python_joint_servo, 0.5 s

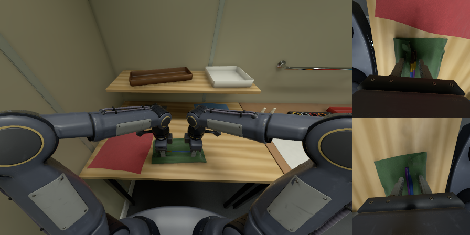R joints -18 20 13 108 -24 66 -47, 377 -81 41, 0 0 -100, -100 0 0, 40. L joints -21 22 13 106 -23 66 -44, 375 62 42, 0 0 -100, 100 0 0, 40. Torso joints 310. Base. Head 0 42. Camera 56 0 550, 74 0 -67, 0 -100 0
right.servo_j([-0.317, 0.341, 0.234, 1.881, -0.414, 1.146, -0.815])
right.gripper.move(0.040)
left.servo_j([-0.375, 0.377, 0.224, 1.856, -0.409, 1.156, -0.769])
left.gripper.move(0.040)
torso.move(0.310)
base.move(0.000, 0.000, 0.000)
head.move(-0.001, 0.735)

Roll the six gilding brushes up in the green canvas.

right.servo_j([-0.309, 0.367, 0.228, 1.843, -0.420, 1.153, -0.831])
left.servo_j([-0.364, 0.403, 0.217, 1.817, -0.415, 1.163, -0.788])
head.move(-0.001, 0.736)
